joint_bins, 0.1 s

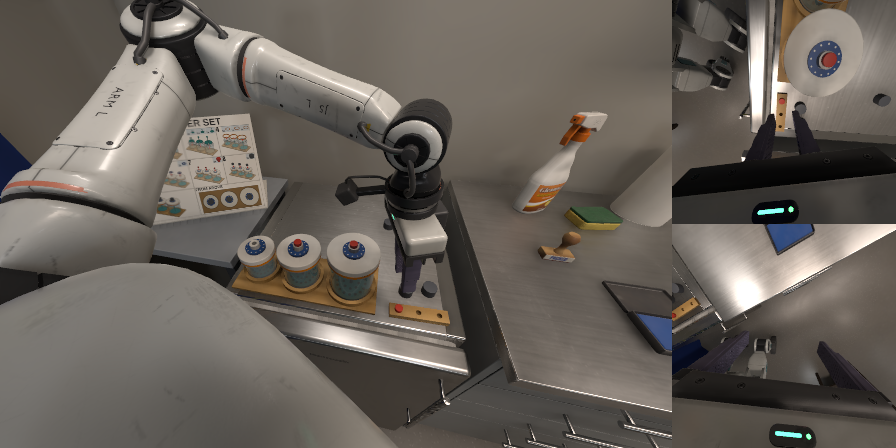R joints -22 132 35 107 -51 84 -138, 400 -300 245, 0 0 -100, -11 -99 0, 128. L joints 121 38 -113 119 -74 68 28, 401 113 133, 11 -11 -99, 73 68 0, 31. Torso joints 353. Base. Head 40 42. Camera 134 54 479, 57 48 -67, 64 -76 0

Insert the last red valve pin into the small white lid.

128 128 128 128 128 128 128 255 121 124 121 129 115 118 139 63 128 128 128 128 128 128
